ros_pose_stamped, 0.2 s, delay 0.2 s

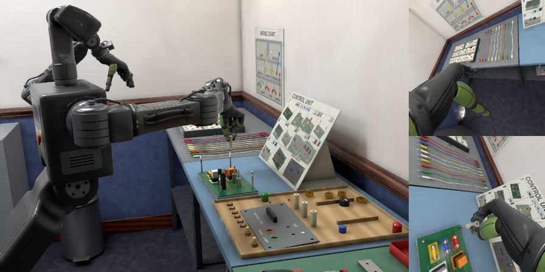R 601 143 142, 1 -3 -100, 82 57 -1, 7, tips 16 34 124, 24 56 125, 6 56 126, -10 42 57, -22 42 51. L 300 502 321, -1 0 -100, -94 -35 1, 96, tips 15 12 123, 21 -106 124, 4 -106 125, -13 -107 122, -28 -104 102. Base. Camera -176 -1339 579, 40 88 -25, 90 -42 -5
right_pose: {position: {x: 0.6008, y: 0.1434, z: 0.1423}, orientation: {x: 0.465, y: 0.885, z: -0.011, w: 0.014}}
right_gripper: {position: 0.0069}
right_thumb: {thumb_x: 0.0158, thumb_y: 0.0344, thumb_z: 0.1245}
right_index: {index_x: 0.0241, index_y: 0.0564, index_z: 0.1252}
right_middle: {middle_x: 0.0060, middle_y: 0.0563, middle_z: 0.1261}
right_ring: {ring_x: -0.0099, ring_y: 0.0420, ring_z: 0.0569}
right_little: {little_x: -0.0219, little_y: 0.0418, little_z: 0.0512}
left_pose: {position: {x: 0.3000, y: 0.5019, z: 0.3205}, orientation: {x: 0.820, y: -0.572, z: -0.001, w: 0.003}}
left_gripper: {position: 0.0960}
left_thumb: {thumb_x: 0.0151, thumb_y: 0.0120, thumb_z: 0.1231}
left_index: {index_x: 0.0211, index_y: -0.1057, index_z: 0.1242}
left_middle: {middle_x: 0.0040, middle_y: -0.1062, middle_z: 0.1253}
left_ring: {ring_x: -0.0125, ring_y: -0.1069, ring_z: 0.1215}
left_little: {little_x: -0.0281, little_y: -0.1044, little_z: 0.1022}
base: {forward: 0.0000, left: 0.0000, turn_left: 0.000}

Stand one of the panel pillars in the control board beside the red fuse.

right_pose: {position: {x: 0.6013, y: 0.1456, z: 0.1323}, orientation: {x: 0.463, y: 0.886, z: -0.010, w: 0.016}}
right_gripper: {position: 0.0000}
right_thumb: {thumb_x: 0.0160, thumb_y: 0.0441, thumb_z: 0.1219}
right_index: {index_x: 0.0227, index_y: 0.0528, index_z: 0.1240}
right_middle: {middle_x: 0.0061, middle_y: 0.0511, middle_z: 0.1237}
right_ring: {ring_x: -0.0100, ring_y: 0.0418, ring_z: 0.0571}
right_little: {little_x: -0.0212, little_y: 0.0410, little_z: 0.0516}
left_pose: {position: {x: 0.3003, y: 0.5008, z: 0.3210}, orientation: {x: 0.820, y: -0.572, z: -0.001, w: 0.003}}
base: {forward: 0.0002, left: 0.0001, turn_left: 0.000}
